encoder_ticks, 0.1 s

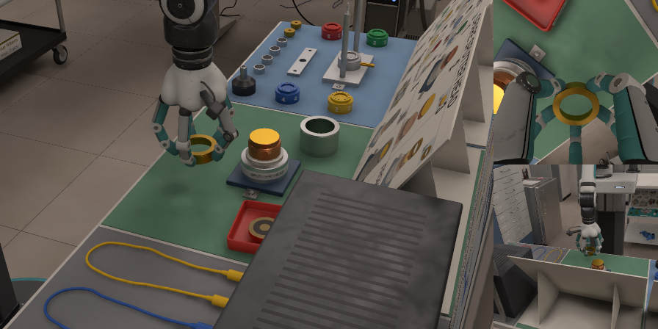R joints -5 40 114 -1 25 -161, 528 40 76, 0 0 -100, -97 24 0, 56, tips 0 -36 146, 35 -11 146, 21 29 146, -21 29 146, -34 -11 146. Torso joints 817. Base. Camera 902 -790 664, -27 78 -57, 95 33 -1
1992,2506,3347,2042,2337,219,56,0,-36,146,35,-11,146,21,29,146,-21,29,146,-34,-11,146,817,0,0,2048

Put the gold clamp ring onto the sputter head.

1967,2511,3264,2053,2416,189,41,0,-20,140,13,-4,136,8,11,136,-8,11,137,-12,-4,136,817,0,0,2048
